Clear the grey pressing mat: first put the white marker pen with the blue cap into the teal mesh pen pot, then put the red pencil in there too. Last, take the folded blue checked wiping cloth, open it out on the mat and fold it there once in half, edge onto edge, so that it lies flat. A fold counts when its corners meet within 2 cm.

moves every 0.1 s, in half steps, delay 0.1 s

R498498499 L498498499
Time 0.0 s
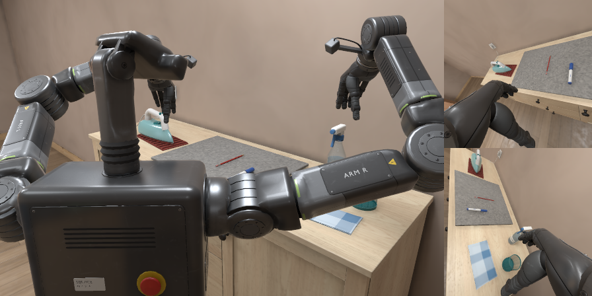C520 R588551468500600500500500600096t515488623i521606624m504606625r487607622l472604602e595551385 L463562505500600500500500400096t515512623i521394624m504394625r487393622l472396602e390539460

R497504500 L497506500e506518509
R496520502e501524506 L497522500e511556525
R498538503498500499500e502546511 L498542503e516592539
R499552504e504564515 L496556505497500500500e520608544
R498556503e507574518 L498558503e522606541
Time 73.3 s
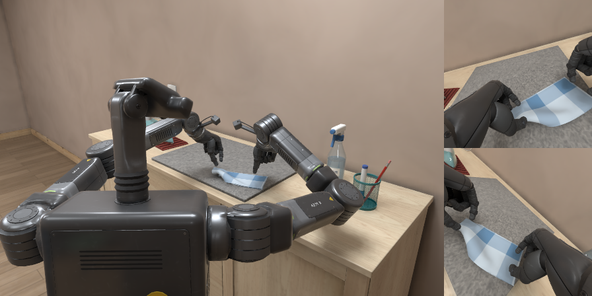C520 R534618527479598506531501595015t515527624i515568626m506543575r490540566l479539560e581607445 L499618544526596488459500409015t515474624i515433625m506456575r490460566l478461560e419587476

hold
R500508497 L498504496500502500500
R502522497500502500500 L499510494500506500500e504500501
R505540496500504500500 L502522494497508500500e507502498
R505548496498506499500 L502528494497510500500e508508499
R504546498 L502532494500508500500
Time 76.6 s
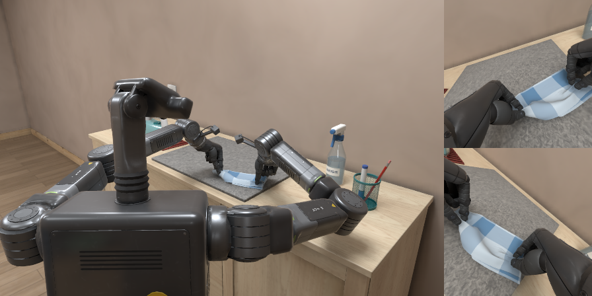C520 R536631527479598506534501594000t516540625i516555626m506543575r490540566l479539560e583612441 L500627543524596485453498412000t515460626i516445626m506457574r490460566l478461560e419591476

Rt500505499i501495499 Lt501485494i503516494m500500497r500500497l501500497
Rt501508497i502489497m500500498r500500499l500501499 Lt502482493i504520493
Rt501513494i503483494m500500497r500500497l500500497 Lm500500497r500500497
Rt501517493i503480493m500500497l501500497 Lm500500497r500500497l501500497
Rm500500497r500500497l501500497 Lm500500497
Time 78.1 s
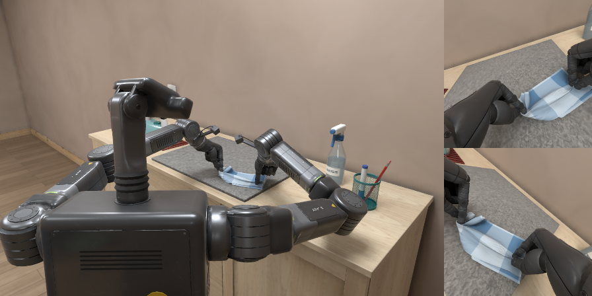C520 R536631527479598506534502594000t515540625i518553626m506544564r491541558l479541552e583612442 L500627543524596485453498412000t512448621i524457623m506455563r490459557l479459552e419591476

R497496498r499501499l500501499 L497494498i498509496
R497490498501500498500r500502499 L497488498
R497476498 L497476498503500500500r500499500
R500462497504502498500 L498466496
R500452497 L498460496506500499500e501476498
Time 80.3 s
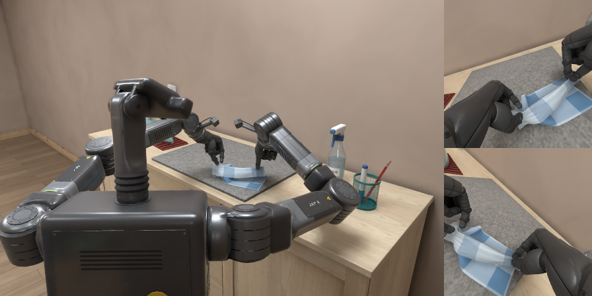C520 R536618530481598508534499594000t515541625i518552626m506545563r490543556l478542551e580607447 L500618544525596488453501412000t510463622i517441624m506456570r490460564l478460556e418584475

R499494504 Lt502500500i500502500
Lt498494500i501508500m500500501l501500501
hold
hold
Lt499498500i500502500l500501501
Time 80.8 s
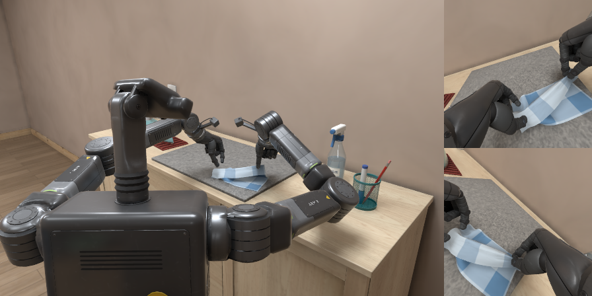C520 R537617532481598508534499594000t515541625i518552626m506545563r490543556l478542551e579607448 L500619544525596488453501412011t516472625i515435626m506457574r490460566l479460558e418585476

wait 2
L495502494497498500500
L491508488493496502500
R498500499 L487516481486494505500
R498502499 L482520474481492509500
R500502497e504496495 L481524471478492509500
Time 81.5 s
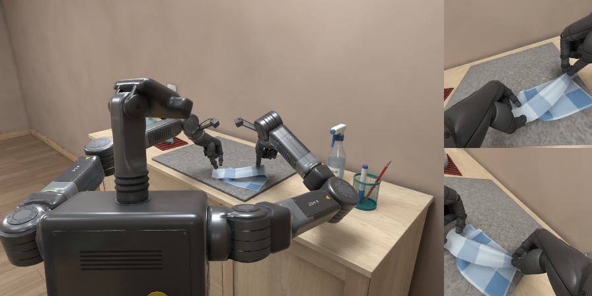C520 R537617532481598508534499594000t515541625i518552626m506545563r490543556l478542551e579607448 L499621541523596483456495411009t515471625i515435626m506457574r490460566l478461559e417585476

R498502496 L483524475480492507500
R498502496 L489522485486494505500
R497504498 L493522492493498502500
R498502499 L497520498
R498502499 L499518502
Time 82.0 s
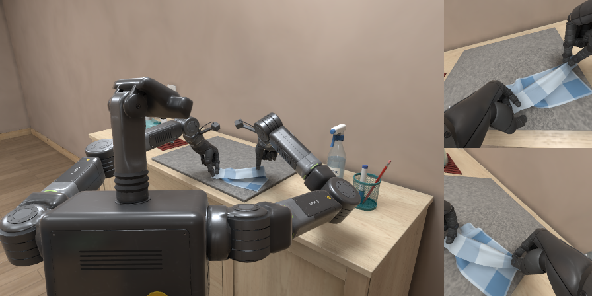C520 R537619532481598508534499594000t515541625i518552626m506545563r490543556l478542551e579607447 L496627537520594472460482410009t515471625i515435626m506457574r490460566l478461559e418586476

L499514502
L500510500
R498498499
hold
hold
hold
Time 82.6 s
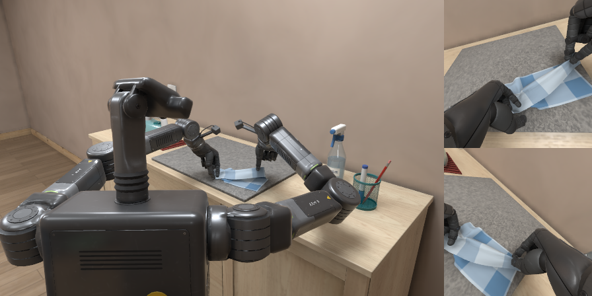C520 R537619532481598508534499594000t515541625i518552626m506545563r490543556l478542551e579607447 L496630538520594472460482410009t515471625i515437625m506457574r490460566l478461559e418588476

hold
Li500498500
L498500496499500502500
L496496495
L495490494
L490490493497500500500
L487494491
L489500492i499500500
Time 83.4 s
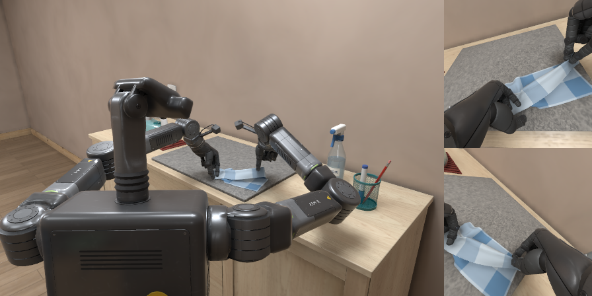C520 R537619532481598508534499594000t515541625i518552626m506545563r490543556l478542551e579607447 L496629537519594471461481410009t515470625i515435625m506457574r490460566l478461559e418588476

L492506494
L497506498i500501500
hold
hold
hold
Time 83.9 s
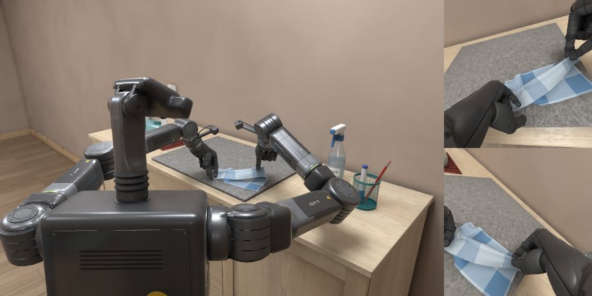C520 R537619532481598508534499594000t515541625i518552626m506545563r490543556l478542551e579607447 L494630537519594471461480410009t515470625i515436625m506457574r490460566l478461559e416588476

R496498495 L496498492
R495500494 L493498485i499499500
R494500491 L488498479
R493502490 L486498475
R491502488 L485498474
R488502489 L485498474e470492500
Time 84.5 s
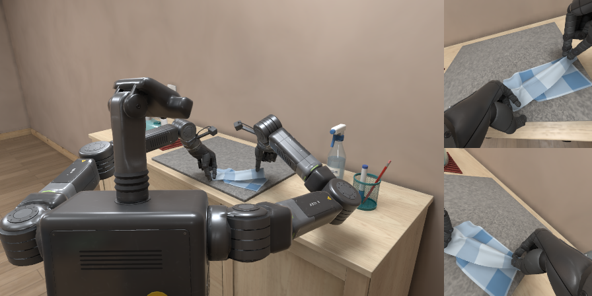C520 R536620531481598508534499594000t515541625i518552626m506545563r490543556l478542551e580608446 L493630534519594471461480410009t515470625i515435625m506457574r490460566l478461559e411588477

R492500491 L487498478
R493500492 L490500483
R496498495 L495498489
Li500500501
hold
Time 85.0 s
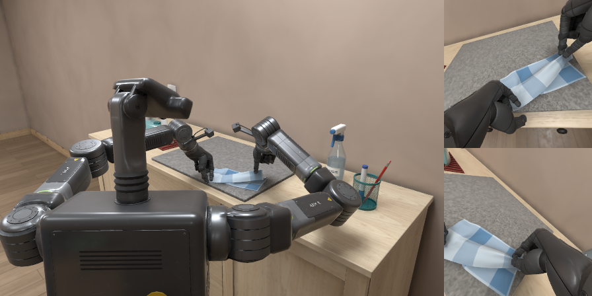C520 R535621529481598508534499594000t515541625i518552626m506545563r490543556l478542551e580608446 L490630529519594471461480410009t515470625i515435625m506457574r490460566l478461559e406587477

hold
L498500496
hold
Li500500499
L498496499t500502500i500499499
L498490499
L500482503506498499500i499498500
L505478514511496498500i500499500
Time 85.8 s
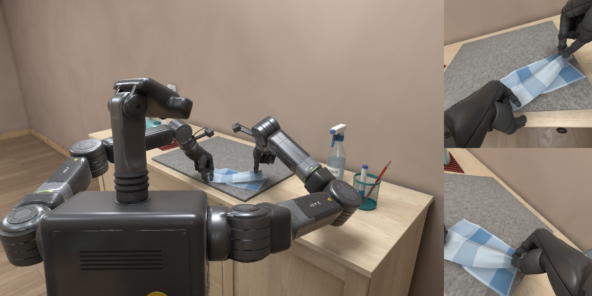C520 R535621529481598508534499594000t515541625i518552626m506545563r490543556l478542551e580608446 L490630529519594471461480410011t515472625i515435625m506457574r490460566l478461559e406587477

L508482526517494497500
L511490535521492495500
L510496534521490495500
L507498528518492496500
L504498515512496497500
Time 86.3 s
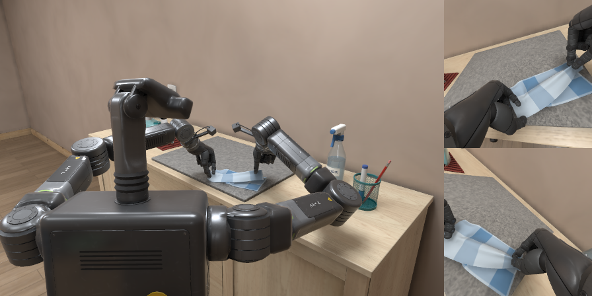C520 R535621529481598508534499594000t515541625i518552626m506545563r490543556l478542551e580608446 L493627537523596485465493406012t515472624i515434625m506457574r490460566l478461559e407585477

L501498506
hold
hold
hold
L500502497500498500500
L498508499
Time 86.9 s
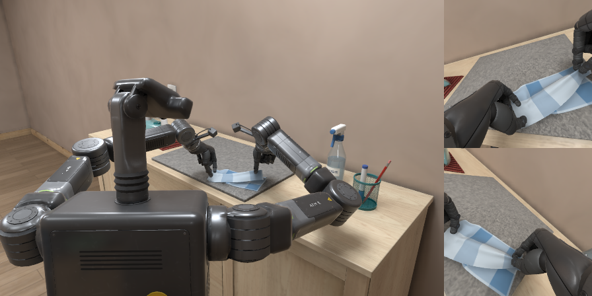C520 R535621529481598508534499594000t515541625i518552626m506545563r490543556l478542551e580608446 L494627539524597490467499406012t515472624i515434625m506457574r490460566l478461559e407586477

L498514499
L497518500
L497516500
L497512500
hold
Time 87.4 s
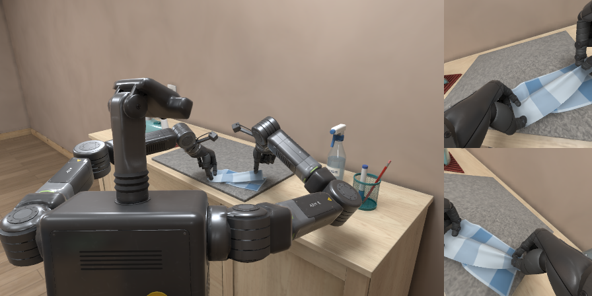C520 R535621529481598508534499594000t515541625i518552626m506545563r490543556l478542551e580608446 L494631540524597491468499405011t515472624i516435625m506457574r490460566l478461559e408588477

hold
Li499498501
hold
hold
Lt500494500i500503501
Li500504500
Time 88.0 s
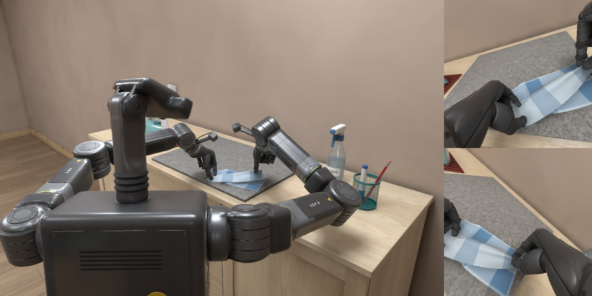C520 R535621529481598508534499594000t515541625i518552626m506545563r490543556l478542551e580608446 L494631540524597491468499405011t515472625i515436625m506457574r490460566l478461559e408588477

L498502496i500505500
Lt500495500i501507500
Lt500495500
Lt500495500i500502499
L498502496t500495500i500501499
